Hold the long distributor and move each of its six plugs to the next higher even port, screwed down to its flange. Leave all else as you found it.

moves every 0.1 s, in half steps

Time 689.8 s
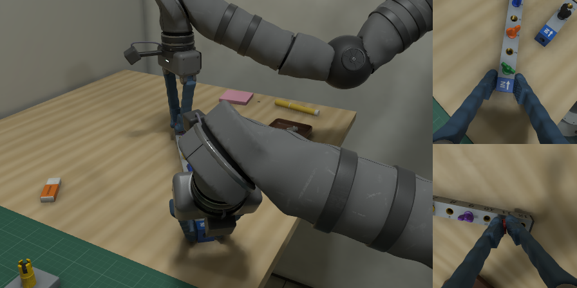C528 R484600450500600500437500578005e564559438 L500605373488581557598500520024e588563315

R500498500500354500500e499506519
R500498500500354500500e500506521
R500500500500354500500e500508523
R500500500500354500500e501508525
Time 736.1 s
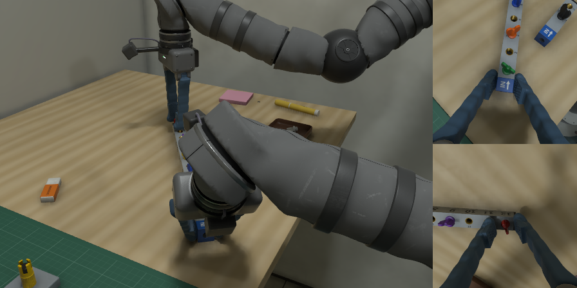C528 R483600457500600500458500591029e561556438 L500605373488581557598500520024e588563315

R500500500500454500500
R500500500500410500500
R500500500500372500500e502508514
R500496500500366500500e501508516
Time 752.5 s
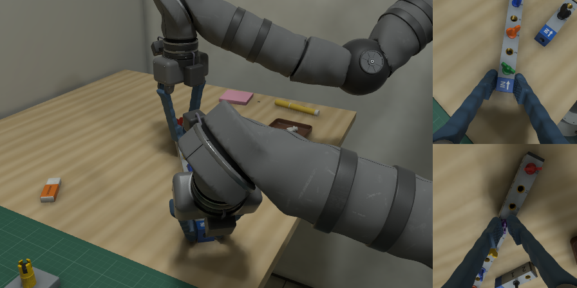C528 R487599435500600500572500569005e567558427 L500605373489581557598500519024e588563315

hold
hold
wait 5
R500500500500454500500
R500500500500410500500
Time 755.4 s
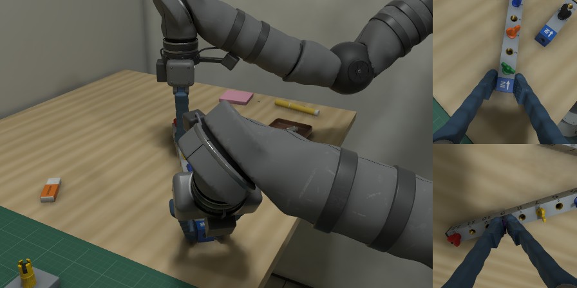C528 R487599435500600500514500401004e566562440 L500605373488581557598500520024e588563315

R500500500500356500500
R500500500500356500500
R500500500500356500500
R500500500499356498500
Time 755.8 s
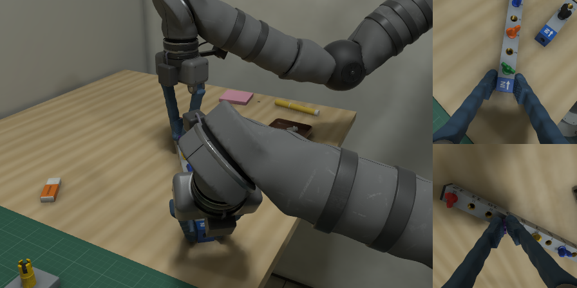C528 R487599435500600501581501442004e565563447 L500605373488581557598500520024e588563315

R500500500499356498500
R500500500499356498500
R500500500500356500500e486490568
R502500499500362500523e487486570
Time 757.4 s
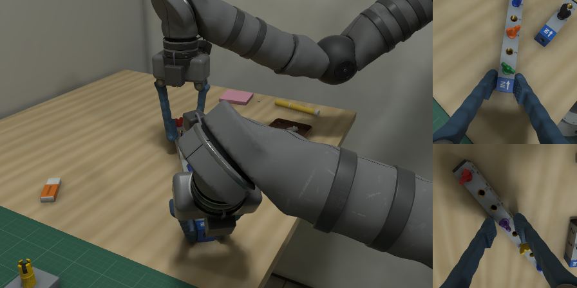C528 R487599435500600499593500463029e563563455 L500605373489581557598500519024e588563315

R500502500502650499500
R500500500502650499500
R502500499502650499500
R501500498502648499500e509496450
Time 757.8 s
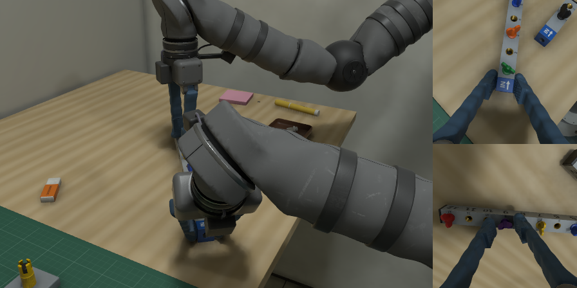C528 R487599435500600499535499406029e565563445 L500605373489581557598500519024e588563315

R502500499502648499500e508496454
R500500500502648499500e507494459
R500500500502650499500e506492461
R499500498502650499500e505492465
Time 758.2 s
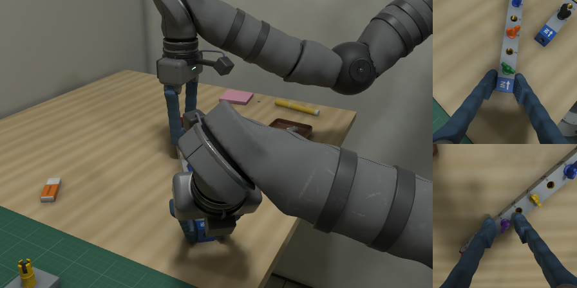C528 R487599435500600499454499411029e566562438 L500605373489581557598500519024e588563315

R499500498502650499500e504492470
R500500500502650499500e504492472
R500500500502650499500e504492476
R500500500502650499500e502494479
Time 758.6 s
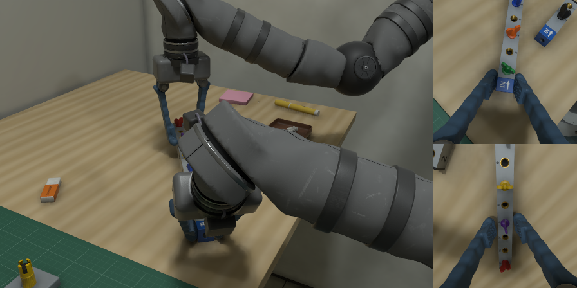C528 R487599435500600499403500475029e566561433 L500605373489581557598500519024e588563315

R500500500502650499500e503494482
R500500500502650499500e502494485
R500500500500650500500
R499500498500650500500
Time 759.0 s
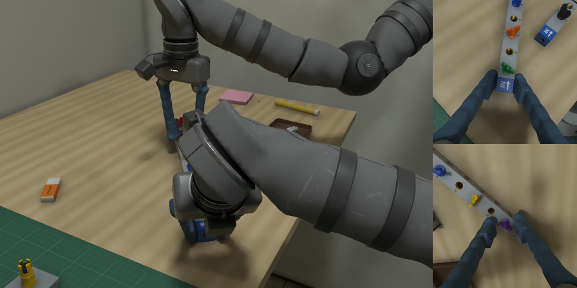C528 R487599435500600500417500555029e567560431 L500605373489581557598500519024e588563315

R500500500500650500500
R500500500500650500500
R500500500500650500500e500498494
R500500500500650500500e501498496
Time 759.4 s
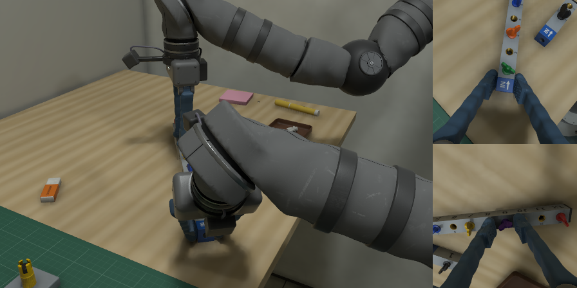C528 R487599435500600500485500599029e567559428 L500605373489581557598500519024e588563315

R500500500502650499500e499498498
R500500500500642500500
R500500500500604500500
hold
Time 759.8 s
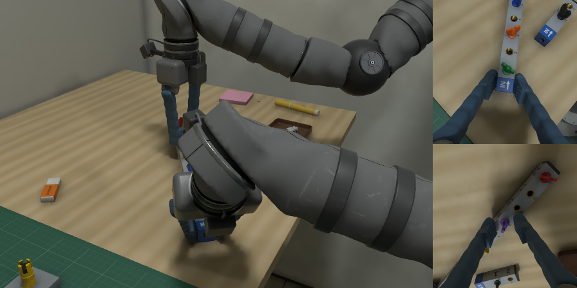C528 R487599435500600500554500584029e567558428 L500605373489581557598500519024e588563315

R500500500500522500500
R500500500500506500471
hold
hold
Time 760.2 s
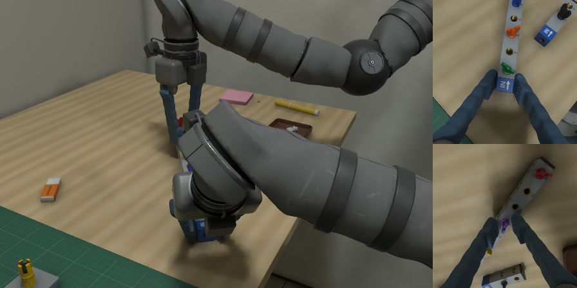C528 R487599435500600500559500581012e567558427 L500605373489581557598500520024e588563315

hold
hold
hold
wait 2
R500498500500454500500
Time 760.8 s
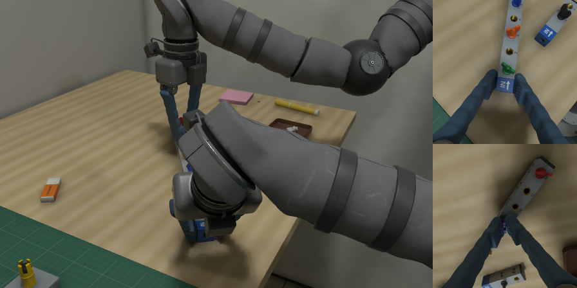C528 R487599435500600500558500581005e567558427 L500605373488581557598500520024e588563315

R500498500500406500500
R500498500500368500500e498502507
R500498500500356500500e499504511
R500500500500352500500e499504511
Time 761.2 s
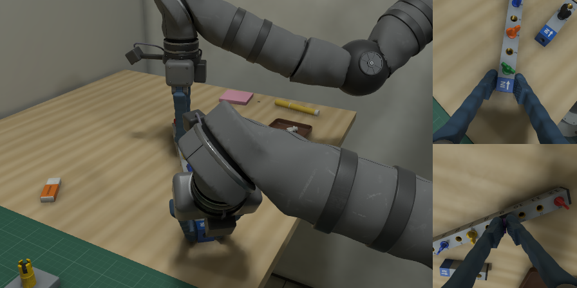C528 R487599435500600500494500600005e567559428 L500605373488581558598500520024e588563315

R500500500500350500500e499504511
R499500498500350500500e498504509
R499498498500350500500e499504511
R499498498500350500500e499504511
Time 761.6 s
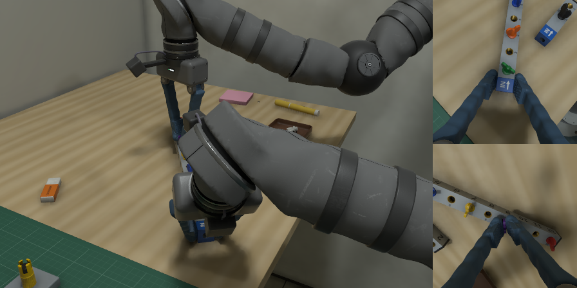C528 R487599435500600500422500562005e567559430 L500605373488581557598500520024e588563315

R500498500500350500500e499506513
R500500500500350500500e499506513
R502500499500350500500e500506515
R501498498500350500500e498506515
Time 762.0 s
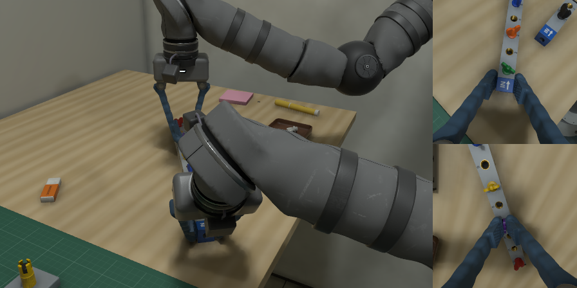C528 R487599435500600500401500483005e567560432 L500605373489581557598500519024e588563315

R501498498500350500500e499508519
R499498498500350500500e498506521
R499498498498352501500e496508524
R499500498498352501500e497508528
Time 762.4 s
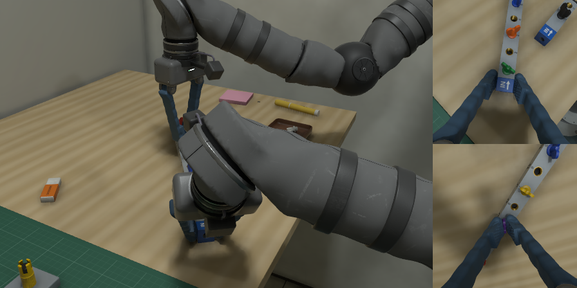C528 R487599435500600500446500416005e566561435 L500605373489581557598500519024e588563315

R500500500500350500500e497508532
R502498499500350500500e494508537
R502498499500350500500e493506541
R502498499499350498500e493506548
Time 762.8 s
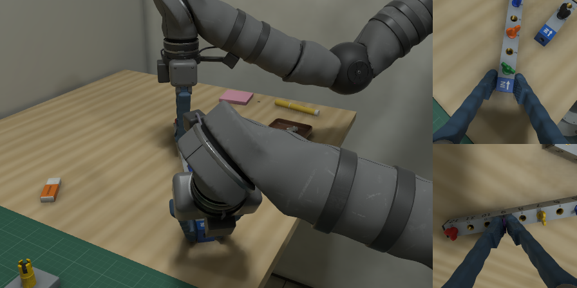C528 R487599435500600500526500403005e566563441 L500605373489581558598500519024e588563315

R500500500499350498500e492504552
R500500500499350498500e491502555
R500500500498352501500e489500557
R500498500498352501500
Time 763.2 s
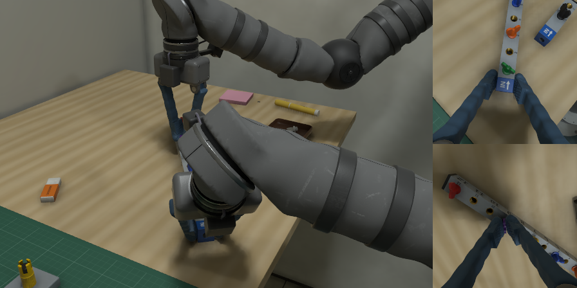C528 R487599435500600500589500455005e564563449 L500605373489581557598500519024e587563315

R500498500500352500500
R500498500500350500500e485488563
R500500500500358500523e485484565
R501500502499398498500
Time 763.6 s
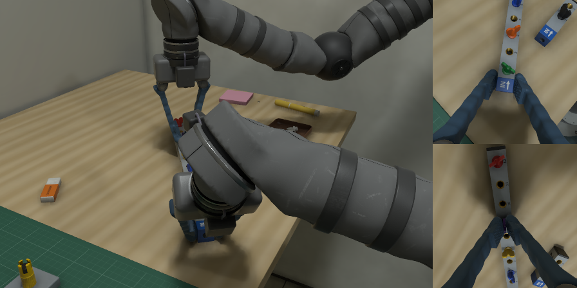C528 R487599435500600500594500534005e562562459 L500605373489581557598500520024e588563315

R501500502500442500500
hold
hold
hold
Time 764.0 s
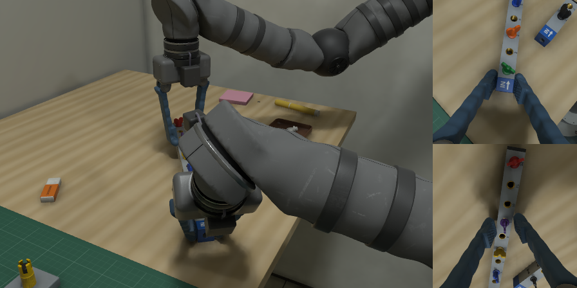C528 R487599435500600500587500549029e562561463 L500605373489581557598500520024e588563315

R500500500499508498500
R500500500500548500500
R500500500500592500500
R500500500500628500500
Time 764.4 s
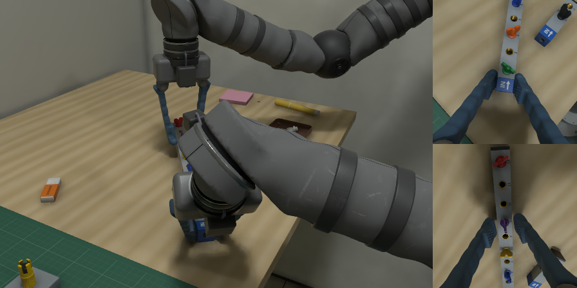C528 R487599435500600500598500522029e562561461 L500605373489581557598500520024e588563315

R500500500500644500500
R500500500500650500500
R502500499500650500500
R500500500502650499500
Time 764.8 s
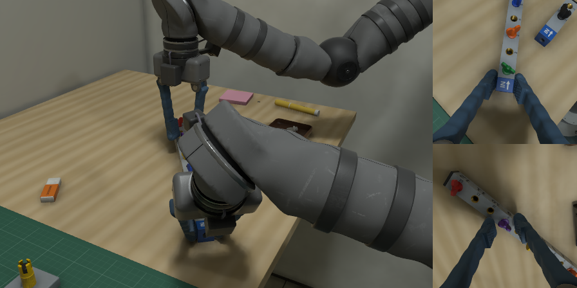C528 R487599435500600499582500443029e564563452 L500605373489581557598500520024e588563315

R500500500502650499500
R500500500502650499500
R500500500502648499500e508496448
R502500499502648499500e508494454
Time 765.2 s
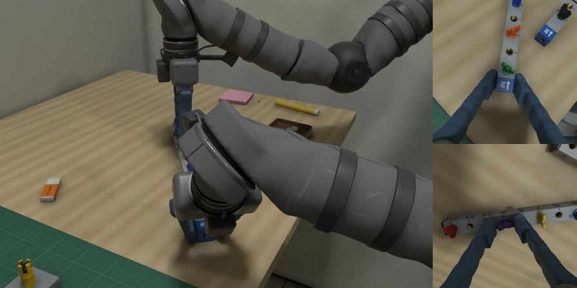C528 R487599435500600499512499401029e565563443 L500605373489581557598500520024e588563315

R500500500502648499500e507492459
R500500500502650499500e506492461
R500500500502650499500e505492465
R499500498502650499500e504492470
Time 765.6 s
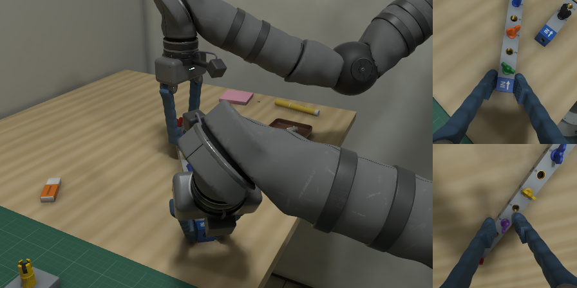C528 R487599435500600500435500424029e566562437 L500605373489581557598500520024e588563315

R499500498502650499500e503492474
R500500500502650499500e502492477
R500500500500650500500e503494480
R500500500500650500500e503494482
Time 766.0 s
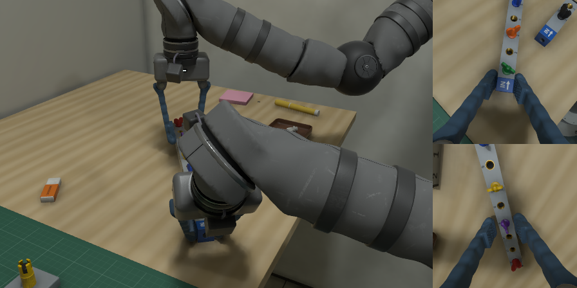C528 R487599435500600500400500498029e566560433 L500605373489581557598500520024e588563315

R500500500500650500500e502494485
R500500500502650499500e500494485
R500500500502650499500e501494487
R500500500502650499500e501494489
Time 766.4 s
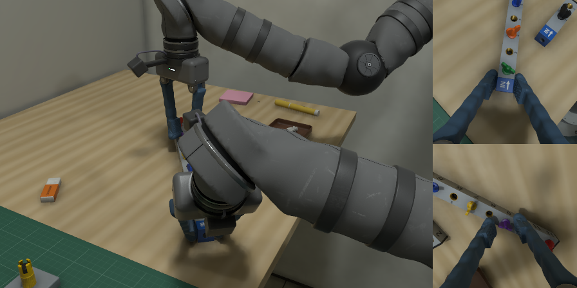C528 R487599435500600500431500573029e567559430 L500605373489581557598500520024e588563315

R500500500500650500500e501496489
R500500500500650500500e502496491
R500500500500650500500e500496492
R500500500500650500500e500496492
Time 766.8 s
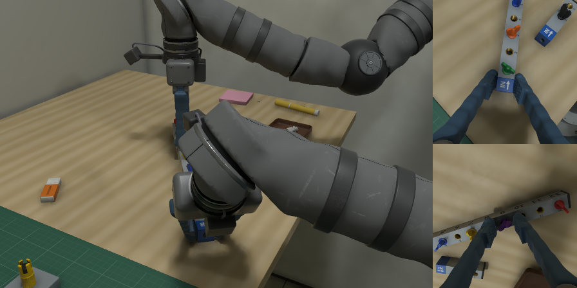C528 R487599435500600500508500600029e567559429 L500605373489581557598500520024e588563315

R500500500500642500500e500496494
R498500501500604500500
hold
R500500500500522500500
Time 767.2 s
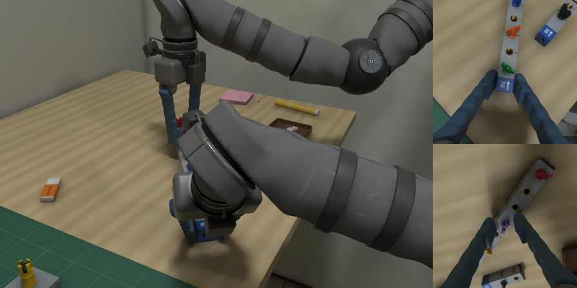C528 R487599435500600500559500581029e567558428 L500605373489581557598500520024e588563315

R500500500500506500471
hold
hold
hold
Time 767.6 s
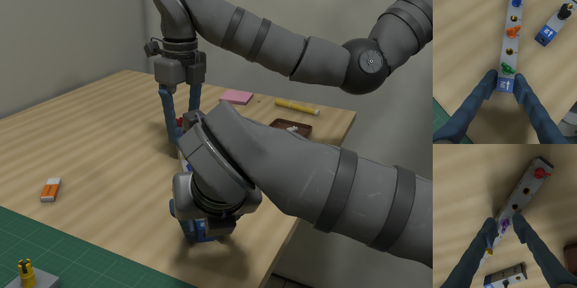C528 R487599435500600500560500580016e567558428 L500605373489581557598500520024e588563315

hold
hold
hold
hold
R500498500500454500500
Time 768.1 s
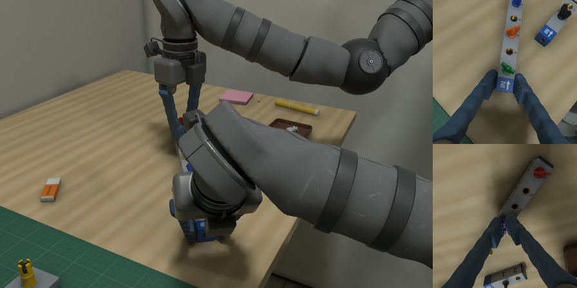C528 R487599435500600500560500580005e567558428 L500605373488581557598500520024e588563315

R500498500500408500500
R500498500500370500500e502504506
R500498500500358500500e500506508
R500498500500356500500e501506510
